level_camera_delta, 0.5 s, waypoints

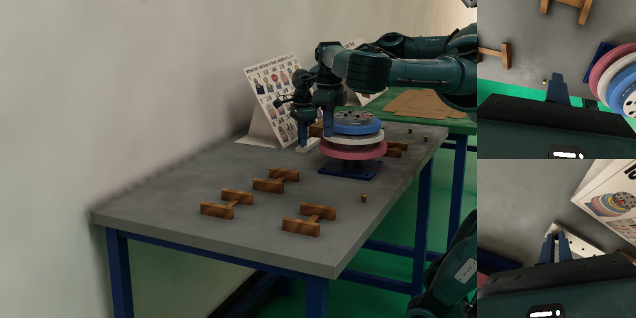R 198 585 1951, 0 100 1, -27 -1 96, 9. L 228 448 1570, 0 100 -1, 48 1 88, 0. Base. Camera 620, -1 31 95, 100 3 0

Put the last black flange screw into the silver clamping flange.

R502480498500495500491 L500500500500501500501 B500500500
